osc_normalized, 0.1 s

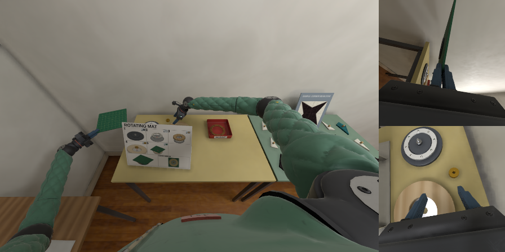R 881 -83 68, 15 54 -83, 96 -26 1, 75. L 880 490 87, 65 -76 0, 0 0 100, 5. Base. Head -14 48. Camera 142 -17 814, 64 -17 -75, -25 -97 0

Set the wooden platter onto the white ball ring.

[-0.005, -0.031, 0.000, 0.007, 0.001, 0.021, -0.36, -0.002, -0.001, 0.003, 0.000, 0.000, 0.000, 1.00, 0.000, 0.000, 0.000, 0.000, 0.000]
